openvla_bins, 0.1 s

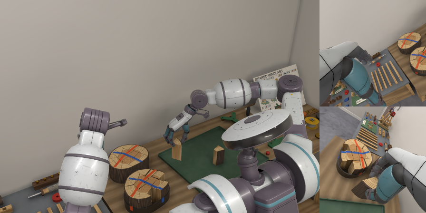R 92 182 1882, 0 86 52, -94 17 -29, 35, tips 21 30 153, 30 84 154, 6 86 154. L -244 183 1352, 1 86 51, 52 43 -74, 119, tips 21 14 152, 30 -130 154, 6 -130 154. Base. Camera 1368, -1 -86 -52

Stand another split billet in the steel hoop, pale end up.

119 140 111 128 128 128 42 128 128 128 128 128 128 128 128 128 128 128 128 128 128 128 255 128 128 128 128 128 128 128 128 128 128 128 128
